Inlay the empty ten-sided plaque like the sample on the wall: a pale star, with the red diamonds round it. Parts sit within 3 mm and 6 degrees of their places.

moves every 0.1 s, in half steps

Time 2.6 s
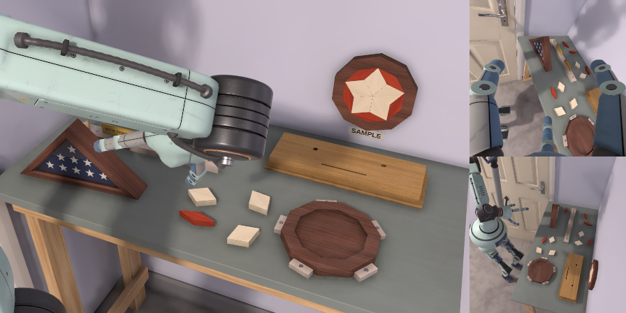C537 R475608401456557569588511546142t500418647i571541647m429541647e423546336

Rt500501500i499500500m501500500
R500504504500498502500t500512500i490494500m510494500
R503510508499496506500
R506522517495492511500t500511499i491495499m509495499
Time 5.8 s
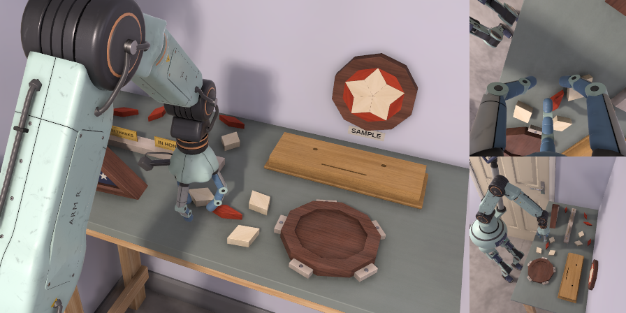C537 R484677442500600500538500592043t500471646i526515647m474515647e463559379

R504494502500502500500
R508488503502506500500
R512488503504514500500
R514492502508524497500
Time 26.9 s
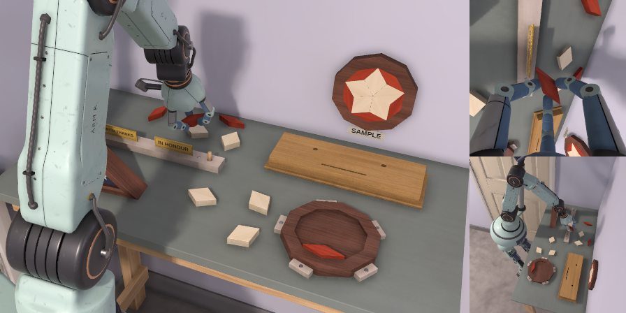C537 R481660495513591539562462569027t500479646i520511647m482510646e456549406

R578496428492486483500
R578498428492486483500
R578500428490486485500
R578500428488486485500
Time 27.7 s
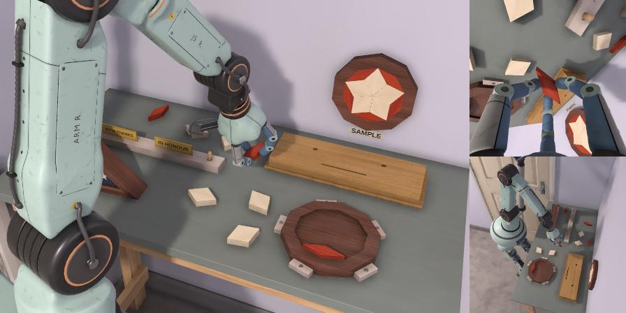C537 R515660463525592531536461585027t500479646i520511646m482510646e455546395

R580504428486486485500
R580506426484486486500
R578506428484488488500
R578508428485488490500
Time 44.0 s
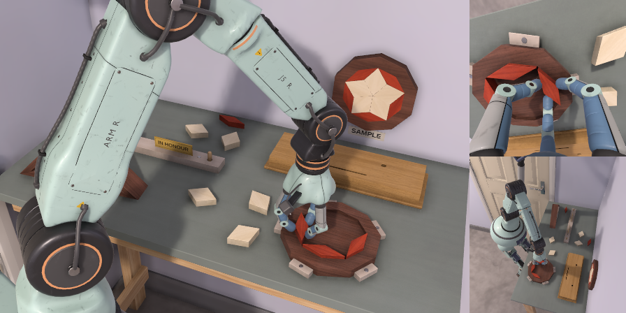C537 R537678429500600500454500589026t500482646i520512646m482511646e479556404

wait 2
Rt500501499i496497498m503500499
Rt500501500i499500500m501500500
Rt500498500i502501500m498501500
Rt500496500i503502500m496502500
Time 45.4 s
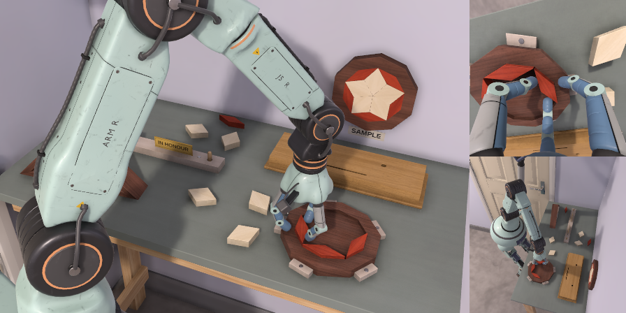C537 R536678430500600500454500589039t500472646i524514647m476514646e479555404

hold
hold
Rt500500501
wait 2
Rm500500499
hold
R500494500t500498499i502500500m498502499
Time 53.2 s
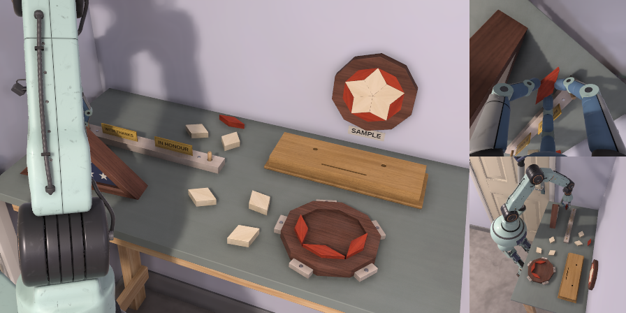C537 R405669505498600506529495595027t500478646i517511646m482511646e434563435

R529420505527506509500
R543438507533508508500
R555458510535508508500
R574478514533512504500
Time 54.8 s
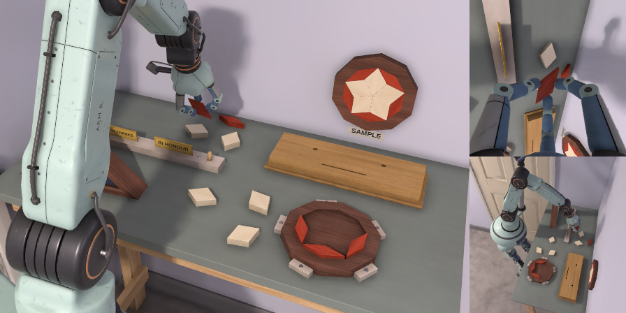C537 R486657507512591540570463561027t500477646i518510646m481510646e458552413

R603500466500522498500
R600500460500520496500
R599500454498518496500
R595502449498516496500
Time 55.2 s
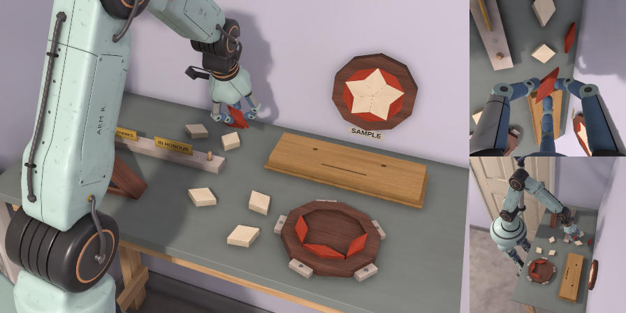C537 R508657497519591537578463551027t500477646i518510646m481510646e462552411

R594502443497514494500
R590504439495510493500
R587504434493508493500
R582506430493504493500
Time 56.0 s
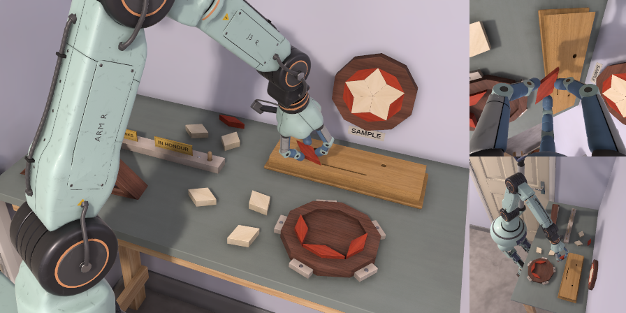C537 R544660466530592527579461548027t500477646i518510646m481510646e469552406

R563514422479502510500
R556514429476500519500
R549514436475500525500
R545518436477500529500
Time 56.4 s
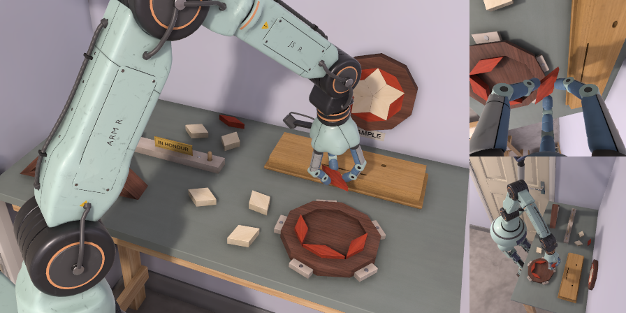C537 R555663450514598510583483553027t500477646i518510646m481510646e479557407

R543526437479500529500
R537536441484500522500
R532544448490500515500
R518540468
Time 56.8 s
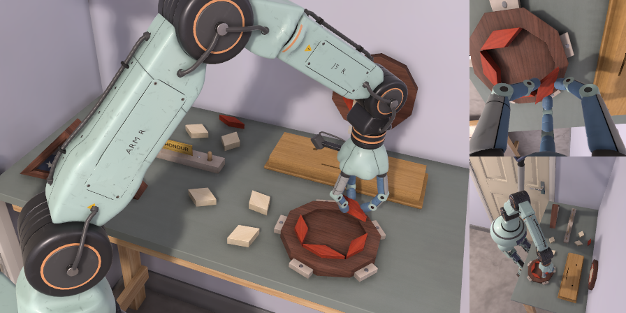C537 R563671437499600500584501554027t500477646i518510646m481510646e493565409

R507530487498500502500
R502514498
R500504500
hold
hold
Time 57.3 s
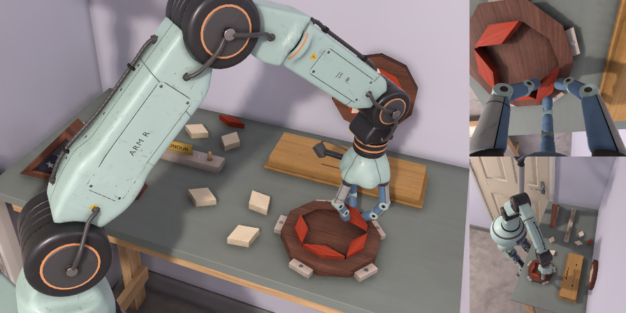C537 R563674436498600500584501554027t500477646i518510646m481510646e495567409

hold
R500508500500500498500
R498516500500498496500
R498516500
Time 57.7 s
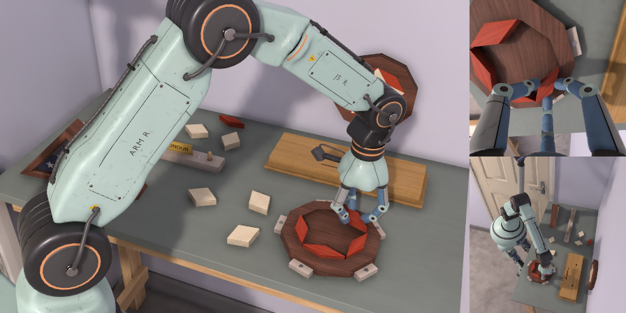C537 R563676436500600500584500554027t500477646i518510646m481510646e495567409

R498512500
R500508500
R500506500
R504504502
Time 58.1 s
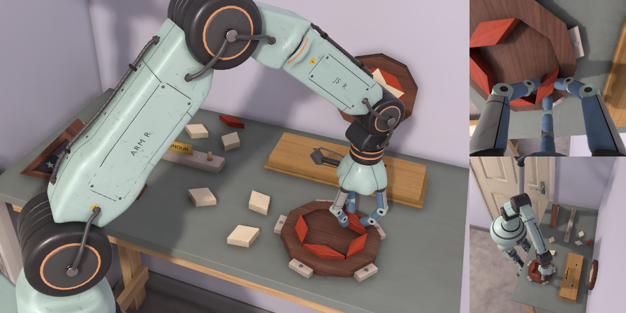C537 R563678436500600500584500554027t500477646i518510646m481510646e496567410

R506500503
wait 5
Rt500504498i499498499m501498499
Rt500499500i499500500m501500500
Rt500498500i502501500m498501500
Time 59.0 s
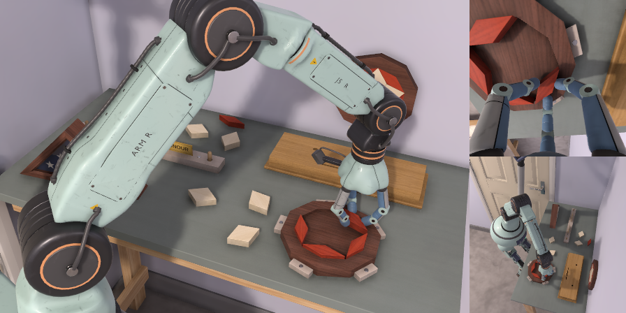C537 R563678437500600500584500554028t500476647i518511646m481511646e496568410

Rt500496500i504502500m496502500
Rm496502500
Ri504502500
Rm498501500
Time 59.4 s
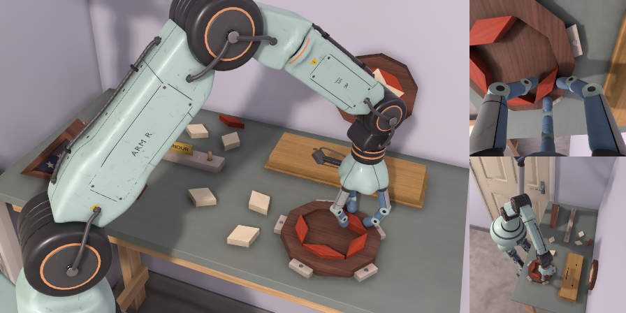C537 R563678437500600500584500554036t500473646i522513646m478513646e496568410

Ri502501500
R502500502i502501500
R504502504
R506502503
R504500502
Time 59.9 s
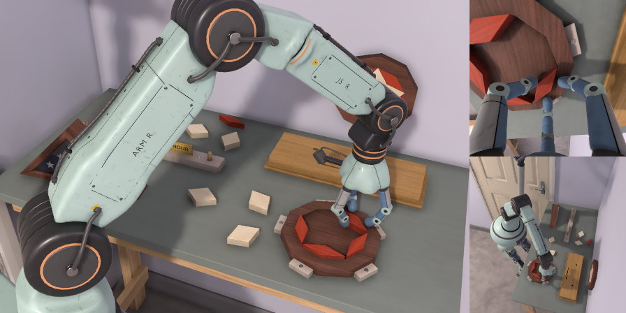C537 R564678437500600500584500554039t500473646i524514646m477513646e497569410

hold
hold
hold
hold
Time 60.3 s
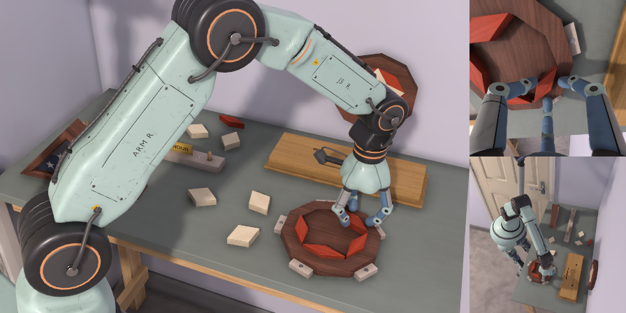C537 R564678437500600500584500554039t500472646i524514646m477513646e497569410

R500488500t500498500i502501500m498502500
R498472504
R488456518502500498500
R476450535503498494500
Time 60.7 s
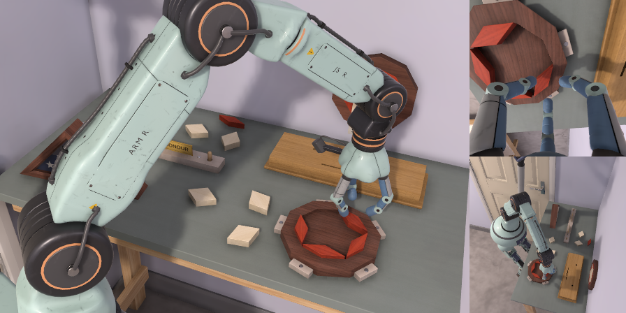C537 R563671440501600501584498555043t500471647i526515646m475515646e494566410

R462456553510496485500
R453468564515496476500
R451480564519496472500
R453486564523494471500
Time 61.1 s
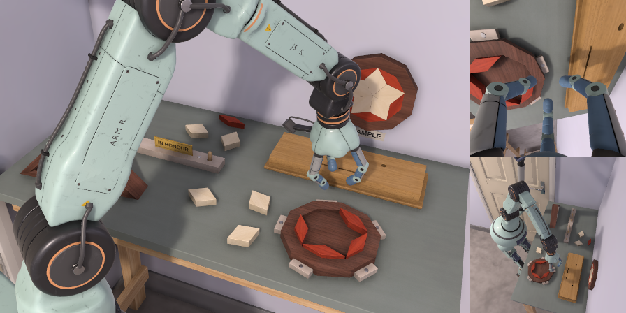C537 R553665454520597513580477556043t500471647i526515646m475515646e481558409

R451490566523490473500
R446492575522488477500
R443494583516488486500
R440496590509486495500
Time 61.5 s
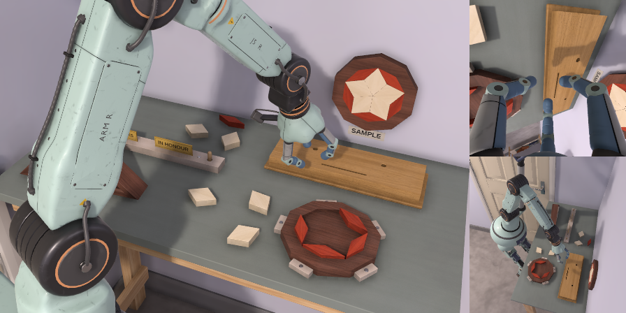C537 R542663471531591528570458558043t500471647i526515646m475515646e471554408

R440496592506484501500
R438498594504484504500
R438500594504484504500
R436502594504484504500
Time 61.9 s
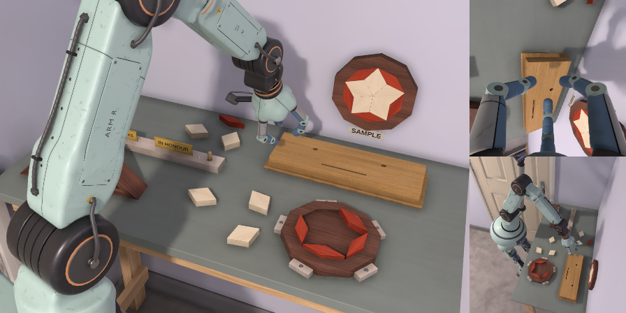C537 R528663492526590534563457565043t500471647i526515646m475515646e470555414

R438504592502486504500
R438506592498486504500
R438508594491486507500
R440510594483486510500
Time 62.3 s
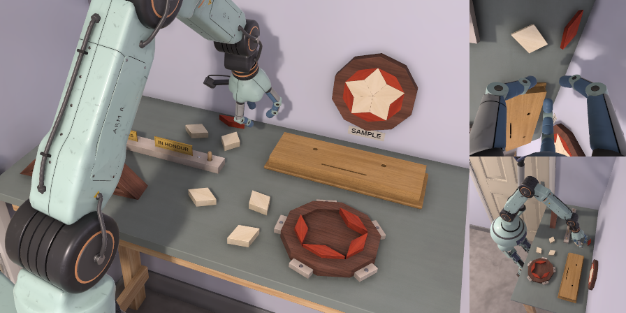C537 R515664512519593532558463573043t500471647i526515646m475515646e469560424

R440516594477488513500
R442522591475492511500
R451534578481494508500
R459542561489496505500
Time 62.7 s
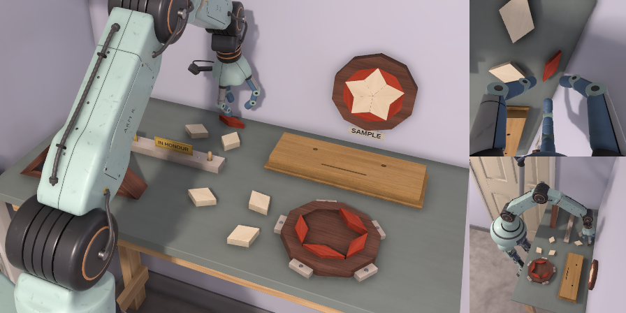C537 R503670530511598517556480581043t500471647i526515646m475515646e470575443

R478538535494498503500
R491530513
R500516502
R500506500
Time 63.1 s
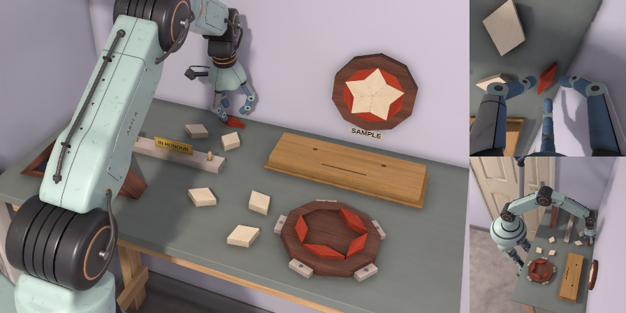C537 R501675534510598515555482581043t500471647i526515646m475515646e469581448

hold
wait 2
R502506500
R502512502
R504522504
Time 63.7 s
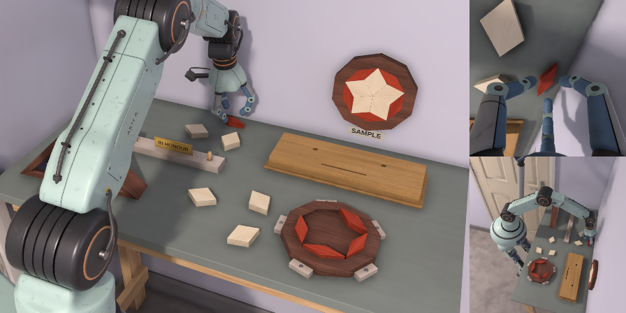C537 R501677534510598515555482581043t500471647i526515646m475515646e470581449

R504526504
R502524502
R500516500
R500508498
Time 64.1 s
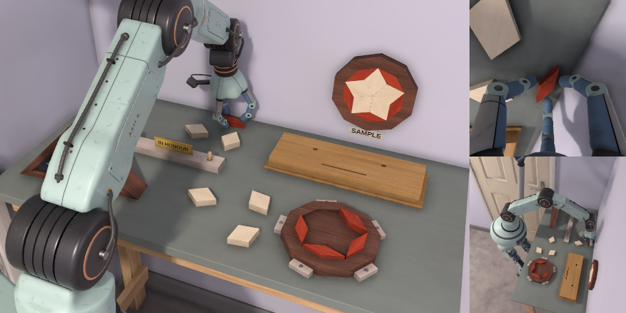C537 R502682534510598515555482581043t500471647i526515646m475515646e470584450

R498502496
R495500493
R493500491498500500500
R493502489489500507500
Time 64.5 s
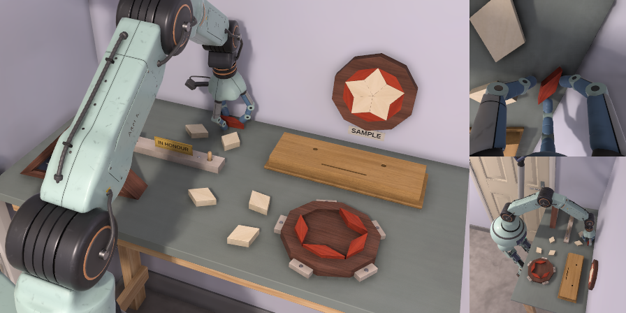C537 R501682533510598515555482581043t500471647i526515646m475515646e470583450

R492504487478500515500
R493502489478500515500
R493502493485500510500
R498500498493498505500
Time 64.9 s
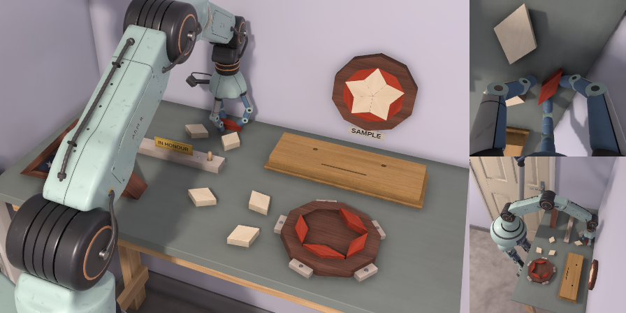C537 R499683530501600501556499583043t500471647i526515646m475515646e472589453

R502500504
hold
hold
R500500502
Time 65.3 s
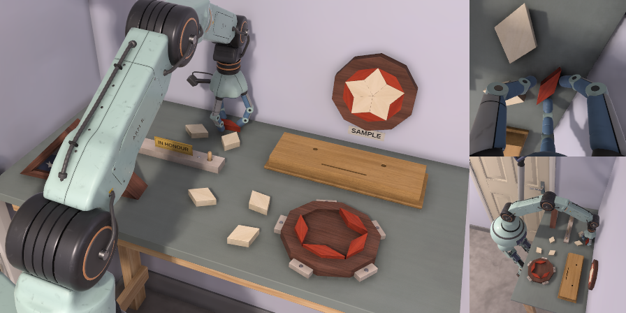C537 R499683530500600500556500583043t500471647i526515646m475515646e472590454

hold
hold
hold
Rt500505500i496498500m503498500
hold
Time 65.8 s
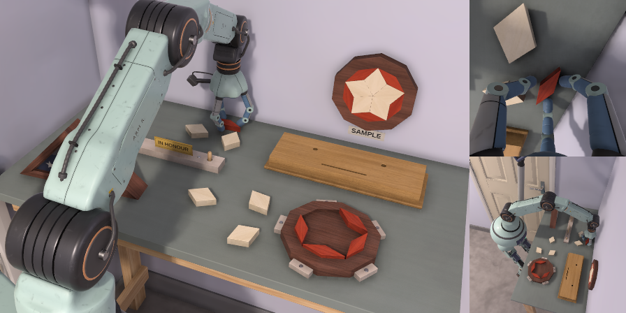C537 R499683531500600500556500583042t500471647i525515646m475515646e472590454

Rt500505500i496498500
Rt500505500i496498500m503498500
Ri496498500
Ri497498500m503498500
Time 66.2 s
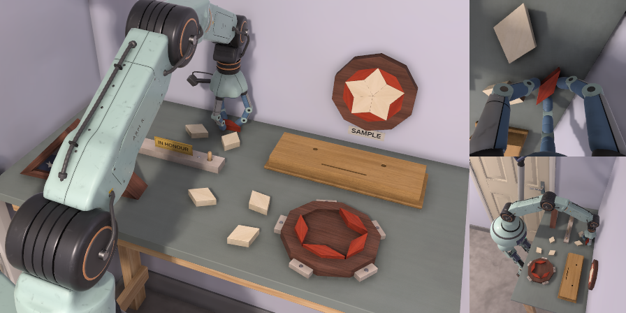C537 R499683531500600500556500583032t500478647i521512646m479513646e472590454

Rt500501500i500499500m499500500
Rt500504498i496497498m504498498
Rt500506498i494496497m506496498
hold
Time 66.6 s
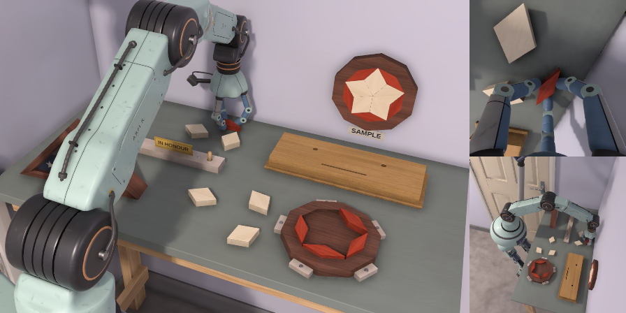C537 R499683531500600500556500583028t500479646i519512646m481512646e472590454

hold
Ri496496498m503496498
Rt500506497
hold
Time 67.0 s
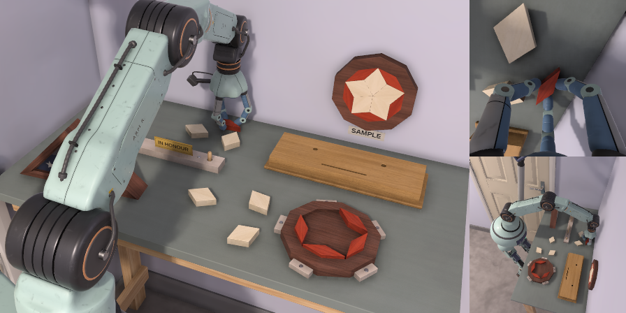C537 R499683531500600500556500583027t500479646i518512646m481512645e472590454

hold
R500488498
R502474496
R507456487504500500500
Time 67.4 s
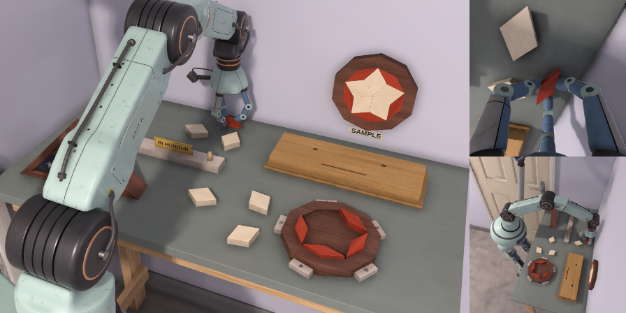C537 R499679530500600500556500583027t500479646i518512646m481512645e472589453

R513444474510498497500i497495499
R523444457517494492500
R530454444523490487500
R531466438526488485500
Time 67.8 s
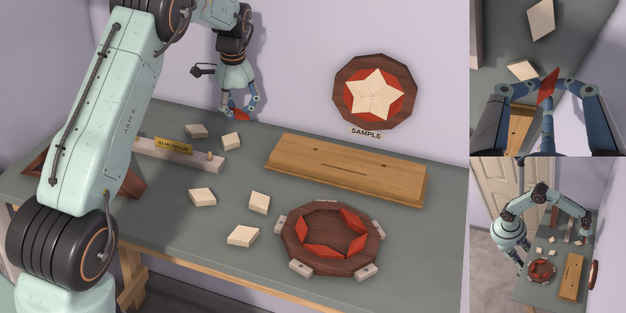C537 R505668521507599515550483585027t500479646i518511646m481512645e471573440

R529476438526486483500
R529484440524484479500
R531488438520482478500t500506498i497495498m502495499
R536488429514480478500
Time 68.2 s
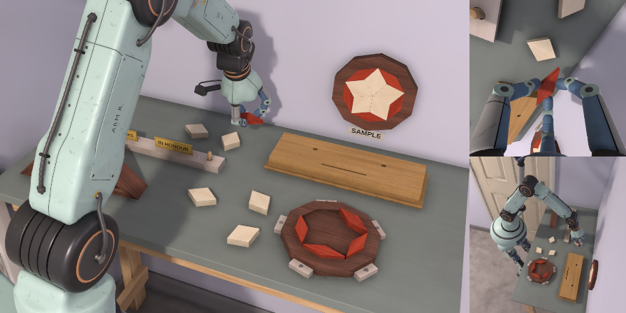C537 R512664507518592533535462586027t500478646i518511646m481511645e468560424

R543490420506478479500
R546494412496476480500
R548496410488474481500
R550498410486474482500
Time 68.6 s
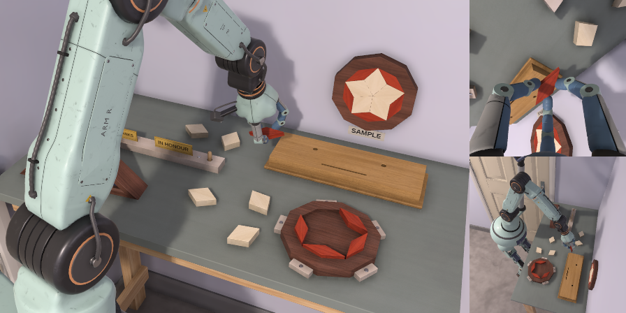C537 R522663488525590535512462592027t500478646i518511646m481511646e466554412

R550500410484474484500
R550502410481474488500
R549502416479476492500
R544504426476478499500
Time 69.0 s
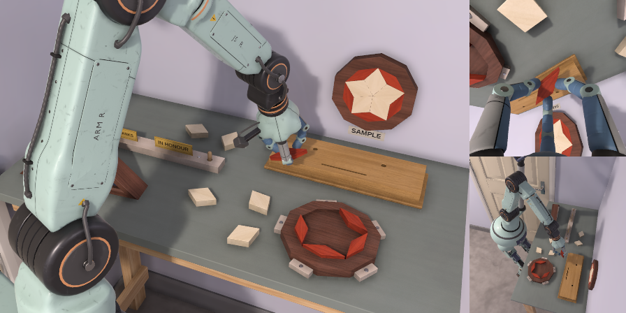C537 R532663469526593527491474596027t500478646i518511646m481511646e466551406

R539504435473480507500
R535506442472482515500i498495499m501496499
R534508444472486519500
R535512442474488521500
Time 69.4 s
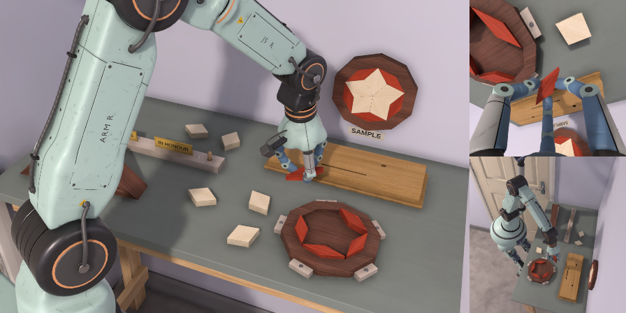C537 R540665455512599510481492598028t500478646i518511646m481511646e473554407

R539518437478488521500
R535528442484490516500
R528536450491494511500
R517534470495498505500
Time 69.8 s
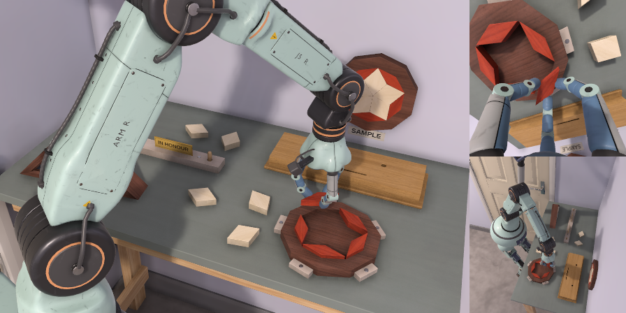C537 R546671443500600501475499597028t500478646i518511646m481511646e483559409

R507528487
R502514498500500500500
R500504500500500500500
hold
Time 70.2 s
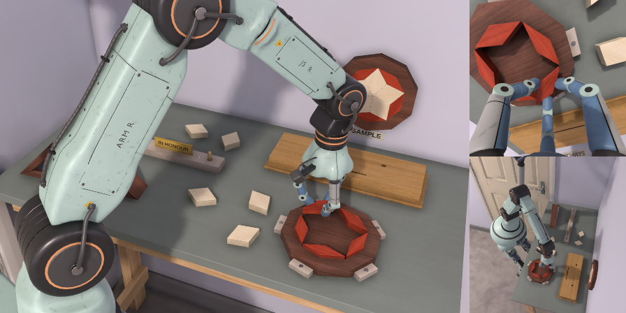C537 R547674442500600500475500597028t500478646i518511646m481511646e485560410

hold
hold
R500508502
R500516502498500502500
R500516502
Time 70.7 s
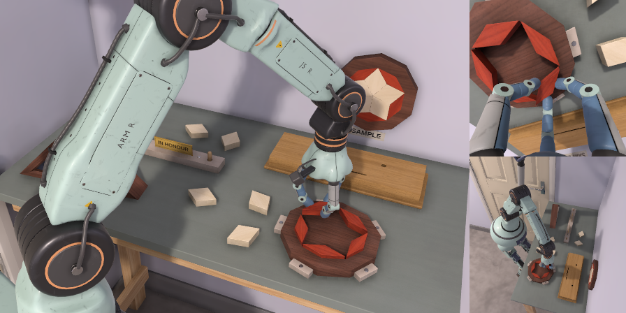C537 R547676442499600499475501597028t500478646i518511646m481511646e486561410

R502514500
R500510500
hold
R498500504
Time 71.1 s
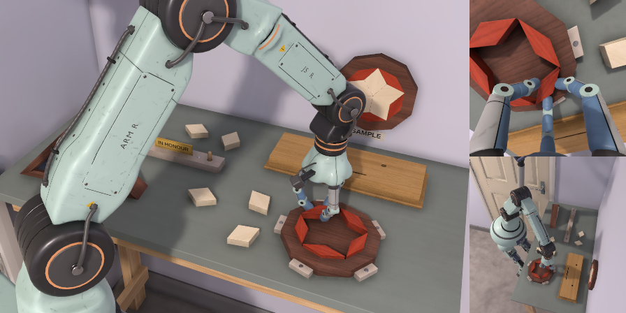C537 R547678442499600499475501597028t500478646i518511646m481511646e487562411

R499500506
hold
hold
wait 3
Rt500503499i499498499m501498500
